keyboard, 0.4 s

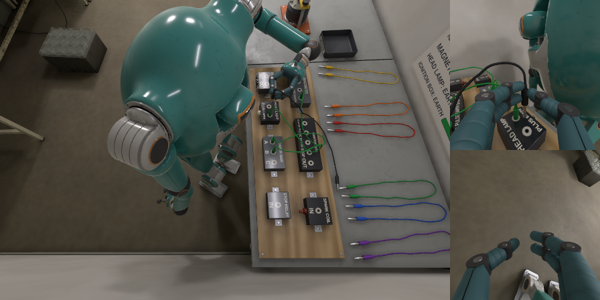R -390 1220 209, -54 74 40, 8 -43 90, 17, tips 0 -18 145, 12 16 146, -12 16 146. L 150 662 478, -64 4 -77, -77 3 64, 5, tips 0 11 145, 12 -9 146, -12 -12 146. Base. Camera 1580, -5 93 36, 100 5 0

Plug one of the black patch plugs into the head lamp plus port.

L> a5 f7 w3 k1 x5
